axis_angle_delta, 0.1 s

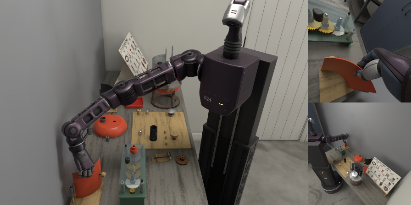R 563 -293 149, -2 -17 -98, 9 98 -18, 0, tips 13 36 104, 17 46 105, 3 45 105, -10 42 102, -24 42 92. Base. Camera 977 425 983, -64 -56 -52, -67 74 3

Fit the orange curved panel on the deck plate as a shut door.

position: 0.1 -0.1 1.1; rotation: -0.51 -0.34 -0.79 0.1; gripper: 0.0; thumb: 0.5 3.0 -1.8; index: 0.0 -1.9 -1.0; middle: 0.1 -1.0 -0.5; ring: 0.1 -0.4 -0.2; little: 0.0 0.0 0.0
base: 0.0 0.0 0.0
